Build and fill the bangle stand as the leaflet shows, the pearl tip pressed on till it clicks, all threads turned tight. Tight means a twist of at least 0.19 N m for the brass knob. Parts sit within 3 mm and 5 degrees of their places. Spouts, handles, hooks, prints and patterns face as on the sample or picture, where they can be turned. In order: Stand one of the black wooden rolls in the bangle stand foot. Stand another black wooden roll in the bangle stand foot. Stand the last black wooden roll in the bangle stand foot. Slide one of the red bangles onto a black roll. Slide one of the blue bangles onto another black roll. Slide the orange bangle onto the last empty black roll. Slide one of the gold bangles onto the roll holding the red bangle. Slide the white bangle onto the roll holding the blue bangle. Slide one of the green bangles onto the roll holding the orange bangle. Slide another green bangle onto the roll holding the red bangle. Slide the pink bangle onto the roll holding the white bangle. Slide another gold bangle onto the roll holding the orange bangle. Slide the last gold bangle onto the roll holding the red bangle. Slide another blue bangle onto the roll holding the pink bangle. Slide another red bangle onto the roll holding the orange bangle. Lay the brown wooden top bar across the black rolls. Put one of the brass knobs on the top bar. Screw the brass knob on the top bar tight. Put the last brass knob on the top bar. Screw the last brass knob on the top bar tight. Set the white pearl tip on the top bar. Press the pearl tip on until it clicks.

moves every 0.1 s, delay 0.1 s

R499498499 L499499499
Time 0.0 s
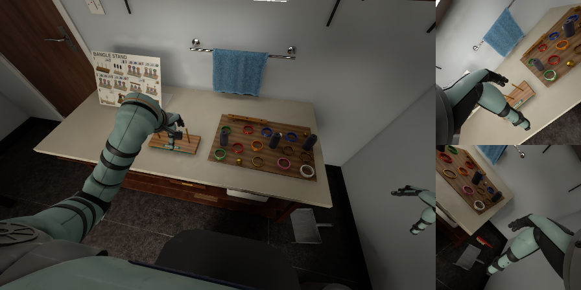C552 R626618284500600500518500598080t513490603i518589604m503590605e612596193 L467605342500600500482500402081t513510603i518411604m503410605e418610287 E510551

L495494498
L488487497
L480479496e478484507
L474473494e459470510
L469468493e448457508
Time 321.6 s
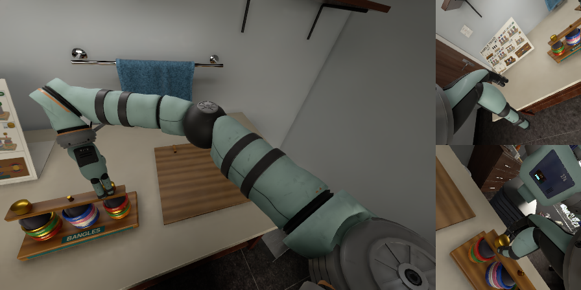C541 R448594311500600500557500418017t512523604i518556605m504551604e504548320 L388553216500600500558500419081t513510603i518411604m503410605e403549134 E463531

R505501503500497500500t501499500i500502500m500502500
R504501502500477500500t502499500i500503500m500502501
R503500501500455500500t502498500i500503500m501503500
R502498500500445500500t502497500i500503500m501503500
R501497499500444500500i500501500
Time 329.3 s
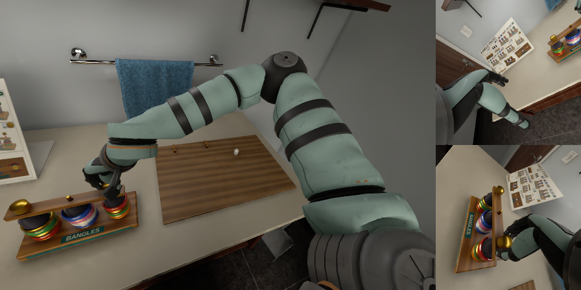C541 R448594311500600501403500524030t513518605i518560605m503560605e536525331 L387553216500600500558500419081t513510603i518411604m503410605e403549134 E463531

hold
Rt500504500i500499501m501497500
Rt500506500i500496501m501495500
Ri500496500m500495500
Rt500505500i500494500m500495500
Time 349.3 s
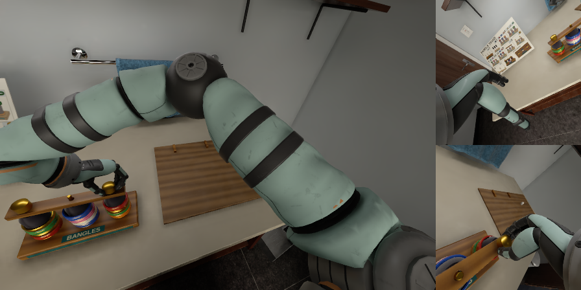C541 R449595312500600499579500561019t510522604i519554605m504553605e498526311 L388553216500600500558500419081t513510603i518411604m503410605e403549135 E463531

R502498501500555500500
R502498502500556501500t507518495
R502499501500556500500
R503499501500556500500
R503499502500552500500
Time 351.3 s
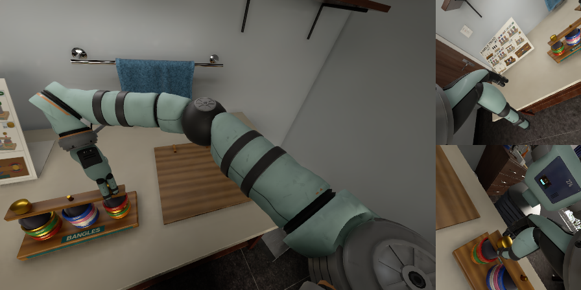C541 R449596312500600500564500423023t511520605i518556605m503555605e503545320 L388553216500600500558500419081t513510603i518411604m503410605e403549135 E463531

R500498499500448501500m500504500
R501498499500445500500t500498500
R502498500500445500500t501500500
R502498500500445500500
R501498500500445500500t500501500e505482499
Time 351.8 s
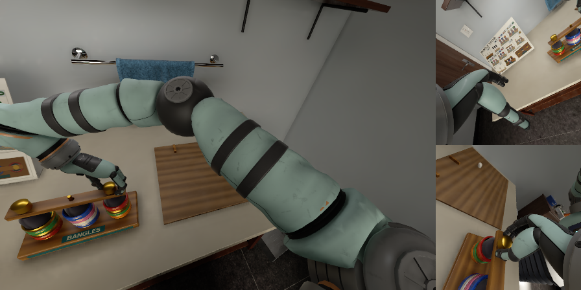C541 R449596312500600500600500505031t512517605i518560605m503560605e496532310 L388553216500600500558500419081t513510603i518411604m503410605e403549135 E463531

R501498500500445500500t500501500
R501498499500446500500
R501498499500446500500
R501498500500446501500e524490517
R501499500500445501500
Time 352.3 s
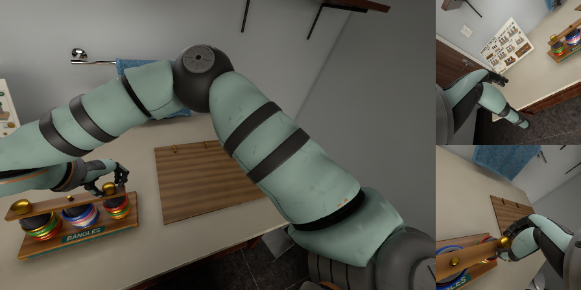C541 R449596312501600500544500590030t513518605i518560605m503560605e502522313 L388553216500600500558500419081t513510603i518411604m503410605e403549135 E463531

R502499499500446500500i499500500
R502499499499446500500
R501498499499446500500
R501498500499446500500
R502499500499446500500
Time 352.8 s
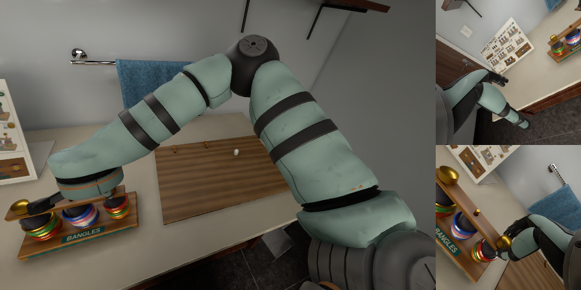C541 R448596312501600500443500582030t513518605i517560605m503560605e521519325 L387553216500600500558500419081t513510603i518411604m503410605e403549135 E463531

R502499500499447501500
R501498501499465502500
R500498502499487501500
hold
hold
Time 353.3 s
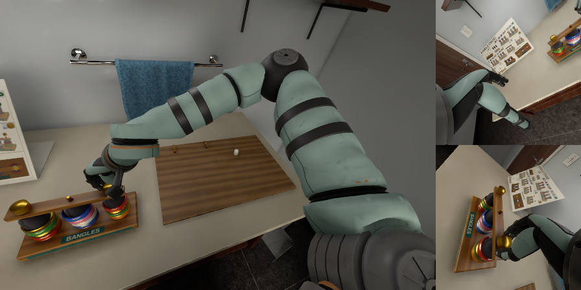C541 R448596311500600501403500522030t513518605i517560605m503560605e536523330 L387553216500600500558500419081t513510603i518411604m503410605e403550134 E463531

hold
hold
Rt500505500i500495500m501495500
Rt500506500
Rt500506500i500494500m500494500
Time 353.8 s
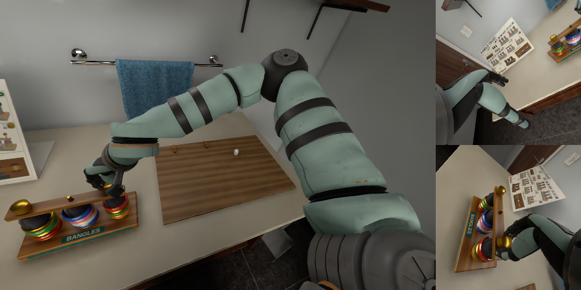C541 R448596312500600500403500523028t513518605i517559605m503559605e536523331 L387553216500600500558500419081t513510603i518411604m503410605e403550134 E463531

Rt500502500i500498500m500499500
Rt501507498i500495498m500499499
R502499499500503500500t501514496i500491497m500497498
R502499499500523500500t502517494i500488496m500495498
R501499500500545500500
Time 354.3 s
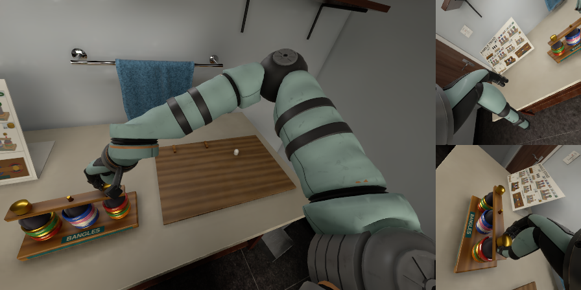C541 R448596312501600500404501530020t512524604i518557605m503555605e535523331 L387553216500600500558500419081t513510603i518411604m503410605e403550134 E463531

R500498500500554500500t502516495i499487496m500494498
R500498500501556500500
R501498501501556500500t503517495
R501498501501556500500m500496499
R501498501501556500500
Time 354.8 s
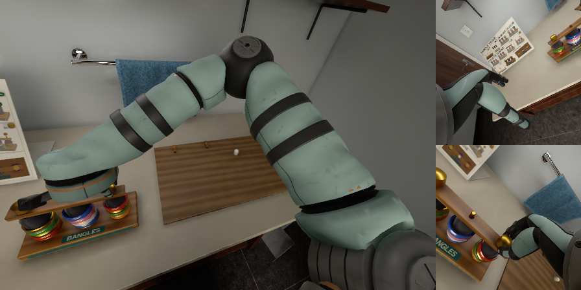C541 R448596312500600499474501597019t512523604i518555605m503553605e517520323 L387554216500600500558500419081t513510603i518411604m503410605e403549135 E463531

R502498501501556500500
R502498501501556500500e470515482
R502498501501556500500
R502498502500556500500
R502498501500556500500
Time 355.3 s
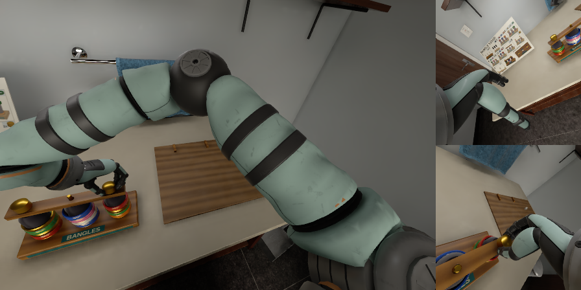C541 R449595312500600500572500570019t511522604i517554605m503553605e500524312 L388553216500600500558500419081t513510603i518411604m503410605e403549135 E463531

R503499501500555500500t506519494i500490497
R503499501500556500500
R502498501500556500500
R503499501500555500500
R503499501500556500500e516531521
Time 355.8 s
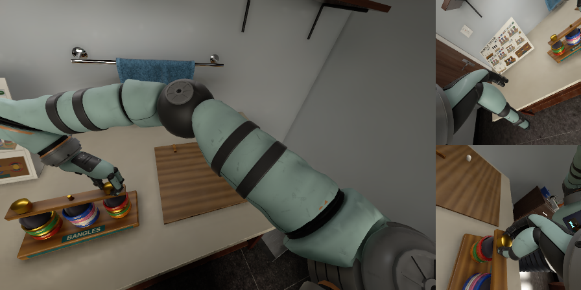C541 R449596311500600500596500472019t511523604i518555605m503554605e496534311 L388553216500600500558500419081t513510603i518411604m503410605e403549135 E463531

R503498501500552500500
R504498502500533500500
hold
Rt509518495m501495498
hold
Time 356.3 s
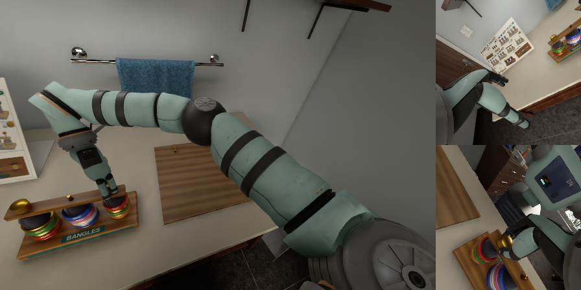C541 R449596311500600501563500423019t509523604i518555605m503555605e504546320 L388553216500600500558500419081t513510603i518411604m503410605e403549134 E463531

R502498500
hold
R503498500
Rt509518494
Rt508516495i499491497
Rt503507498i499496499m500498499
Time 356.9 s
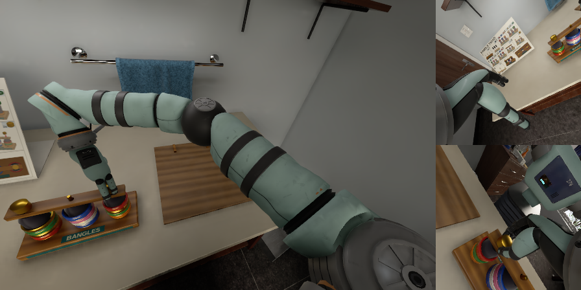C541 R449596311500600500563500423019t511523604i518555605m504554605e503546319 L388553216500600500558500419081t513510603i518411604m503410605e403549134 E463531

R504498501t499500500i500501500m500501500
Rt499499500
R503499501499499500500t501499500i500502500m500502500
R502499501500481500500t501498500i500502500m500503500
R502499500500458501500t502496500i500505500m500505500
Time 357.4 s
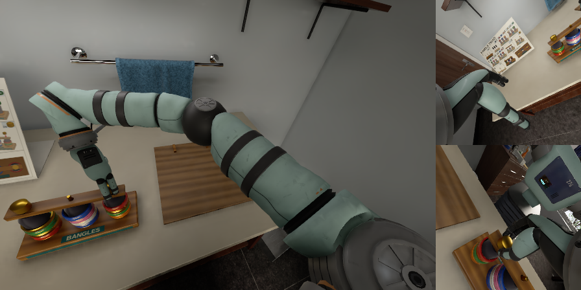C541 R449596312500600500564500423023t509520604i518556605m503556605e503546319 L388553216500600500558500419081t513510603i518411604m503410605e403549134 E463531

R501498499500446500500t502496500i500504500m500505500
R501498499501443500500t502498500m500503500
R501498500500443500500
R502498500500443500500t501501500
R502498500500444500500e508482502
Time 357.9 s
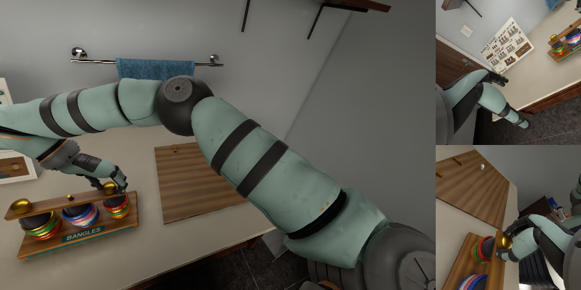C541 R449596312500600500600500508032t512517604i518561605m503561605e495532310 L388553216500600500558500419081t513510603i518411604m503410605e403549135 E463531

R501498500500444500500
R500498500500444500500
R501498499500445500500
R502498498500463501500
R502498499500487501500
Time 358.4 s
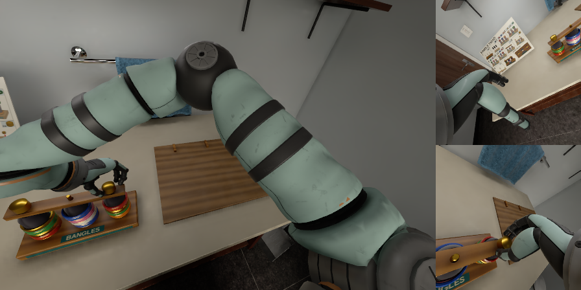C541 R449595312501600500539500592031t512517604i518561605m503561605e503521313 L388553216500600500558500419081t513510603i518411604m503410605e403549135 E463531

hold
hold
R501499499
R502499499500500500500
Rt500504500i500496500m500496500
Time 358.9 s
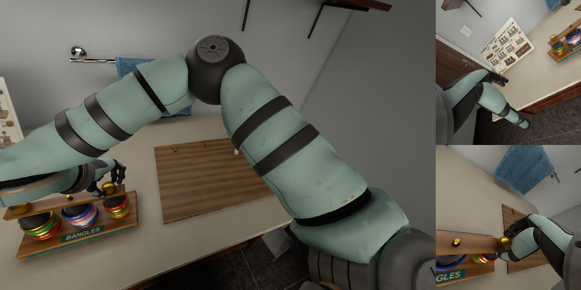C541 R449595312500600500528500596031t512517604i518561605m503561605e505520314 L388553216500600500558500419081t513510603i518411604m503410605e403549135 E463531

Rt500505500m500495500
R501498500i500495500m500495500
Rt500499500i500495500m500495500
Rt500499500i500495500m500495500
Rt501503500i500499500m500499500
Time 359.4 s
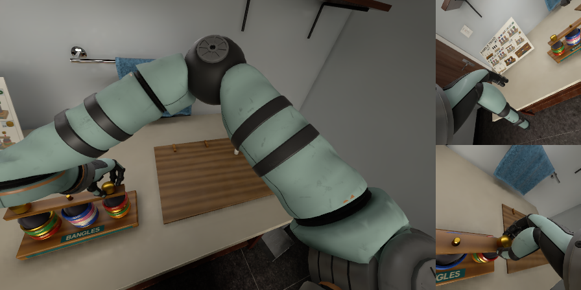C541 R449595312500600500528500596023t512520605i518556605m503556605e505520314 L388553216500600500558500419081t513510603i518411604m503410605e403549135 E463531

Rt502514497i499493498m500498499
Rt503524492i499487495m500495497
R501499500500505500500t503527490i499484494m500493497
R501499501500516500500
R502498501500525500500t503526490i499482493m501492497
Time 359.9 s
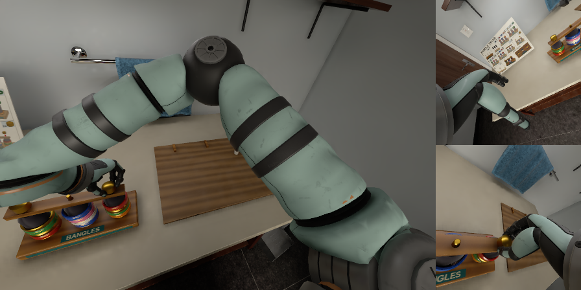C541 R449595312500600500534500594018t512522604i518554605m503553604e504520314 L388553216500600500558500419081t513510603i518411604m503410605e403549135 E463531

R502498501500528500500t505526490e490511495
R502499501500529500500
R503499500500529501500t509525491i499485494m500492497
R502498500500529501500t510526491i499486495
R502498500500529500500t511527490
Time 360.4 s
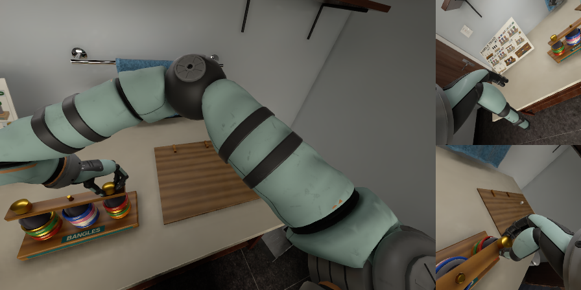C541 R449596312500600500577500564018t507522604i519552605m504553605e499525311 L388553216500600500558500419081t513510603i518411604m503410605e403549135 E463531

R502498500500521500500
R502498500500503500500i498486494
R502498500500491500500t513527490m500491496
R502498500500492500500
Rt514528489
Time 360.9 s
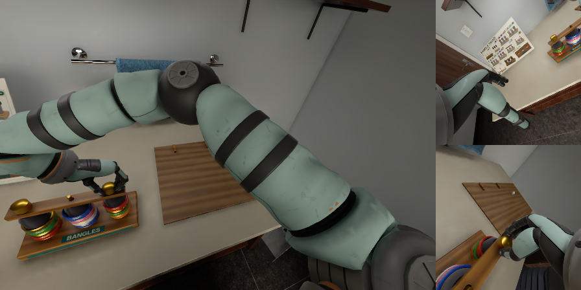C541 R449596312500600500585500552018t507522604i519552605m503553605e497527310 L388553216500600500558500419081t513510603i518411604m503410605e403549135 E463531

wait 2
Rt508517495i498491497m500495498
Rt501503500i500498500m500499500
Rt500499500i500501500m500501500
R502498500500498500500t500499500i500501500m500502500
R501499500500482500500t501499500i500502500m500502500
R501499500500465500500t501498500i500503500m500503500
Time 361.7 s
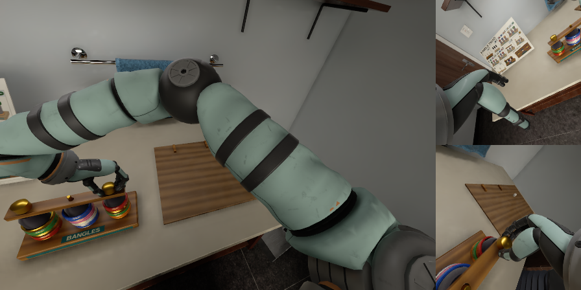C541 R449596312500600500582500558022t507520604i519554605m503555605e497526310 L388553216500600500558500419081t513510603i518411604m503410605e403549135 E463531

R502498499500458501500t503496500i500506500m500505500
R501498499500457501500t504496500i499505500m500505500e519492514
R501498499500456500500t504499500i499504500
R501499500500457500500
R501499500500457500500i499501500
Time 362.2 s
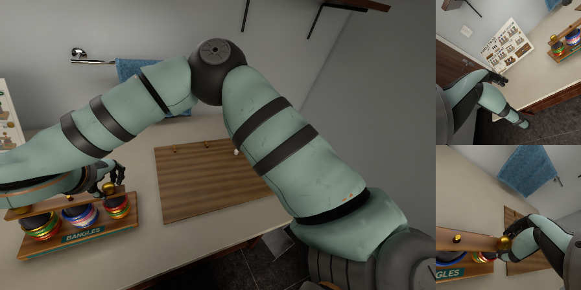C541 R448596312500600500514500599032t511516604i519560605m503560605e506521315 L388553216500600500558500419081t513510603i518411604m503410605e403549135 E463531

R502499499500460500500t501501500
R502498499500476500500
R501498500499492501500
hold
hold
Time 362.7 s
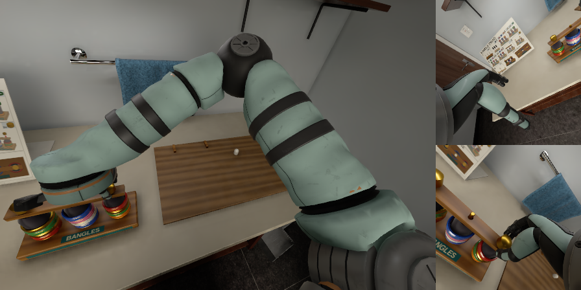C541 R448596312500600500467500594031t512517604i518561605m503561605e515519321 L388553216500600500558500419081t513510603i518411604m503410605e403549134 E463531

hold
hold
R502499500500500500500t500505500i500496500m500496500
hold
Rt500505500i500496500m500496500
Rt500499500i500496500m500496500
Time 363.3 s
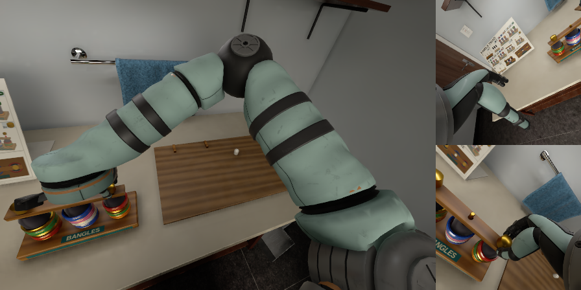C541 R448596312500600500467500595025t512520605i518557605m503557605e516519322 L388553216500600500558500419081t513510603i518411604m503410605e403549135 E463531

Ri500496500m500496500
Ri500501500m500496500
Rt501511498i500495499m500499500
R502498499500502500500t502521494i499489496m500496498
R501498499500511500500t502524492i499486495m501495497
R501498500500520500500m501494497
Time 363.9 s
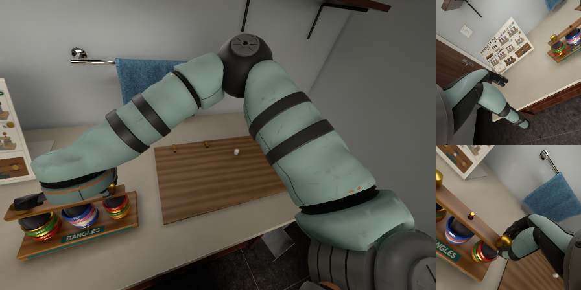C541 R449596311500600500469500595020t512522604i518555605m503554605e516519321 L388553216500600500558500419081t513510603i518411604m503410605e403549134 E463531

R501498500501524500500t505523492i500485495m501493497
R502498500501525500500t507525491i499484494m500492497
R502498501500525500500t509526491m500491497
R502498501500525500500
R503498500500526500500t511526491e487508493
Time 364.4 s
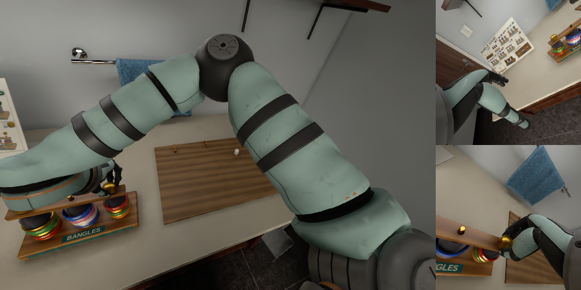C541 R449596312500600500511500599018t507523604i518553605m503554604e508520316 L388553216500600500558500419081t513510603i518411604m503410605e403549135 E463531

R503498500500523500500
R502498500500507500500
R501498500500492500500t513526490m500493497
R501498500500491500500
hold
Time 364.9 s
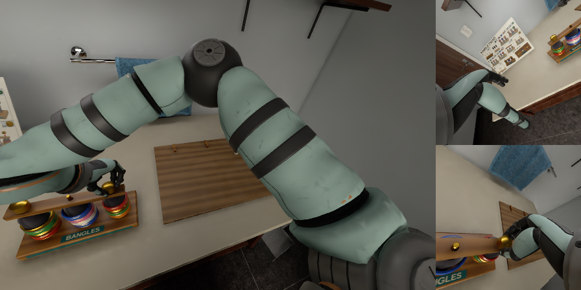C541 R449595311500600500533500595017t507523604i517554604m503552605e504521314 L388553216500600500558500419081t513510603i518411604m503410605e403549135 E463531

hold
R502499500500500500500t510520493i500488496m500495498
R502500500500499500500t503507499i500496499m500498499
R502500500500500500500t500499500i500501500m500501500
R502498500t500499500i499501500m500502500
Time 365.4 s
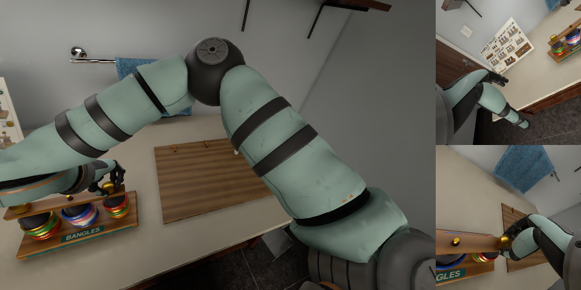C541 R449596311500600500529500596018t509523604i518554605m503552604e505521315 L388553216500600500558500419081t513510603i518411604m503410605e403549135 E463531

R502490500t500498500i499502500m500502500
R503480502t500498500i500502500m500503500
R511473507500499500500t501495500i500506500m500507500
R519470513500498500500t503492500i500509501m500510501
R527471521500497500500t504494500
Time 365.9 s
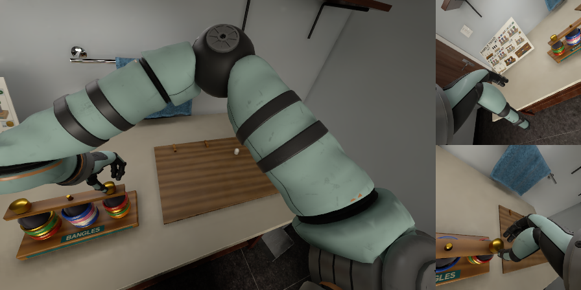C541 R451589313500600500529500596026t508519604i517558605m503556604e509515315 L388553216500600500558500419081t513510603i518411604m503410605e403549135 E463531

R534476526500497500500i500504500m500506500
R538486529500497500500
R539495531500497500500t501500500e544499517
R540502532500497499500e544505517
R540507531500496499500
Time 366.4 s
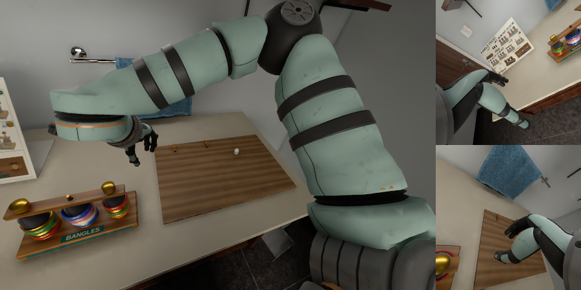C541 R469579327500600500523500597040t512513604i517565605m503566605e531508323 L388553216500600500558500419081t513510603i518411604m503410605e403549135 E463531

R540510531500496500500
R540511531500497500500
R540512530500496500500
R539514530501496500500
R539515530501496500500
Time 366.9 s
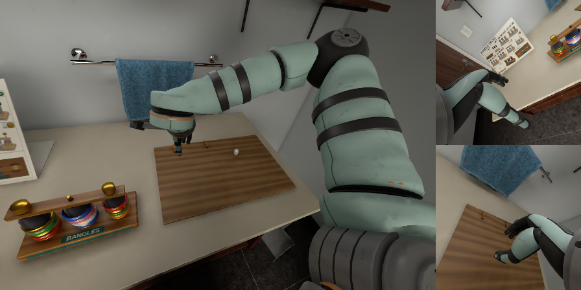C541 R490586345500600499515501599040t512513604i517565605m503566605e556514328 L387553216500600500558500419081t513510603i518411604m503410605e403549134 E463531

R539515530500496500500
R538516530500496500500
R538516530501497500500
R537517529501497500500
R537519529500496500500
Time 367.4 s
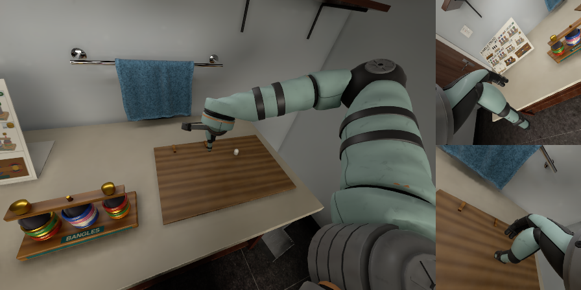C541 R511595362500600500508500600040t512513604i517565605m503566605e578522326 L387553216500600500558500419081t513510603i518411604m503410605e403549134 E463531

R537520529500496500500
R536521528501497500500
R534521526501497500500
R531521524
R526519520501498500500
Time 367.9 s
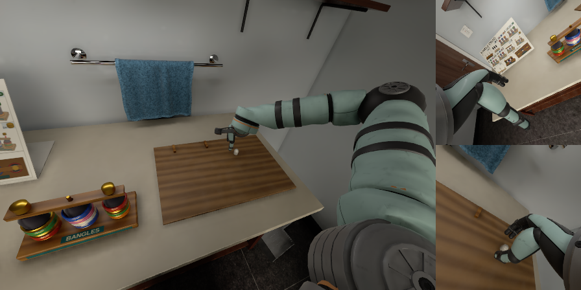C541 R531607378500600499501501600040t512513604i517565605m503566605e589528322 L387553216500600500558500419081t513510603i518411604m503410605e402549134 E463531

R521516516501498500500
R515512510
R509508506
R504504502
hold
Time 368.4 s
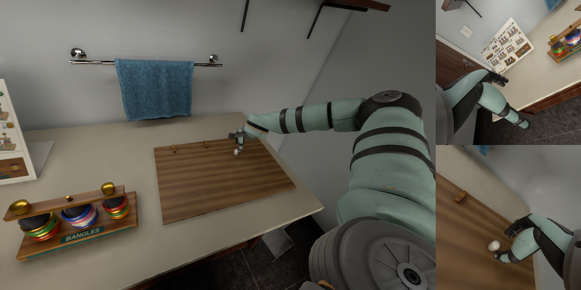C541 R541616386500600500498500600040t512513604i517565605m503566605e590532322 L387553216500600500558500419081t513510603i518411604m503410605e402549134 E463531

R500498499
hold
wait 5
R499498499
hold
hold
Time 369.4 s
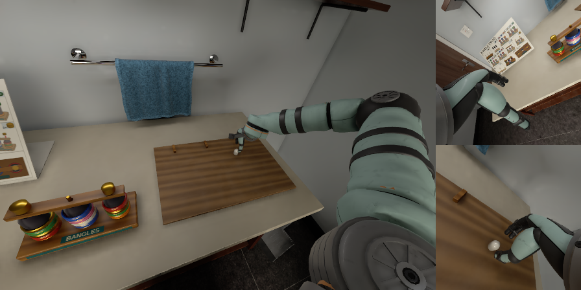C541 R541616386500600500498500600040t512513604i517565605m503566605e590532322 L387553216500600500558500419081t513510603i518411604m503410605e402549134 E463531

hold
R499507498t501501500e493500504
R497516497t501508500i500496500m501498500
R498517498t500502500i500498500
R500514499t500505500i500497500m500498500
